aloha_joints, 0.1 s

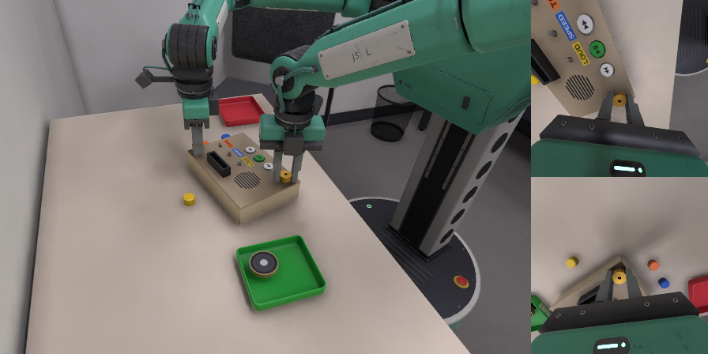R joints 90 37 -94 90 90 -86 -104, 645 -192 65, 0 0 -100, -39 -92 0, 23. L joints 117 7 -126 97 116 -58 133, 541 -19 65, 0 0 -100, -86 51 0, 23. Torso joints 498. Base. Camera 902 397 506, -46 -62 -63, -83 56 6
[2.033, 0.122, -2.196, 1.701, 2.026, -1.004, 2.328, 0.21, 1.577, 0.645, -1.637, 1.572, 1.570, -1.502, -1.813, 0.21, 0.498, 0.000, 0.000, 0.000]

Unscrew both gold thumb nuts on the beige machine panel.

[2.070, 0.094, -2.244, 1.700, 2.082, -0.963, 2.631, 0.00, 1.575, 0.645, -1.634, 1.574, 1.562, -1.504, -2.141, 0.00, 0.498, 0.000, 0.000, 0.000]
